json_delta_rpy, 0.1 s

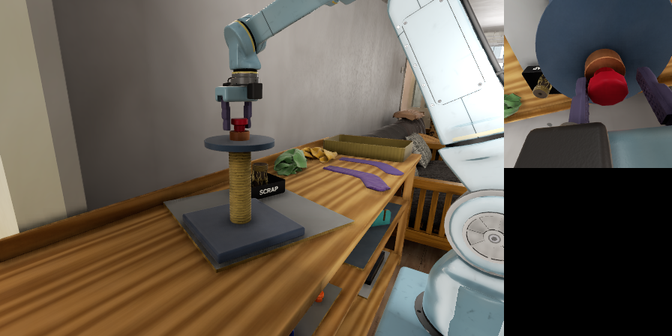R 556 -51 288, 0 0 -100, 15 99 0, 54. Camera 127 489 361, 58 -77 -26, -80 -60 0

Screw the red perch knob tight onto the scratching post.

{"arm": {"position": {"x": -0.5, "y": -2.0, "z": 4.7}, "grip": 0.98}}
